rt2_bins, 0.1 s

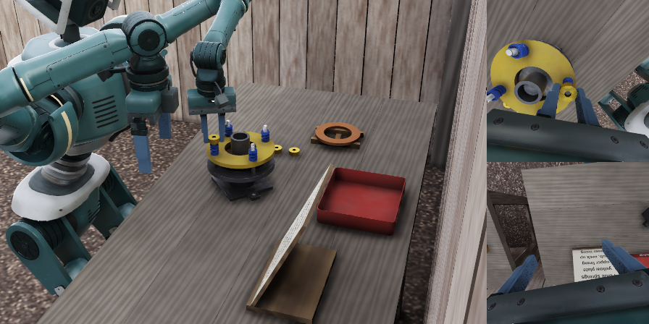R 376 -298 349, -1 -1 -100, -16 99 -1, 110. L 321 93 159, 0 0 -100, -90 -43 0, 27. Base. Camera 862 -1167 898, -30 81 -51, 94 33 -3

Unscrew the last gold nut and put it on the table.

0 128 128 128 128 128 128 0 128 128 128 128 128 172 206 128 128 128
